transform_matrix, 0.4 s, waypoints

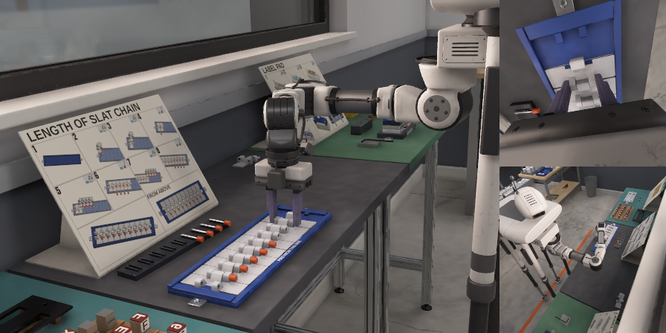R 489 341 26, 0 0 -100, -100 -1 0, 43. Base. Camera -32 1382 477, 48 -83 -28, -87 -49 -5
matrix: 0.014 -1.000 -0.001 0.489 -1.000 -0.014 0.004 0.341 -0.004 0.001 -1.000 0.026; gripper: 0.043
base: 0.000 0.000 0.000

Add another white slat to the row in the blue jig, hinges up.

matrix: 0.013 -1.000 -0.001 0.489 -1.000 -0.013 0.005 0.341 -0.005 0.001 -1.000 0.026; gripper: 0.056
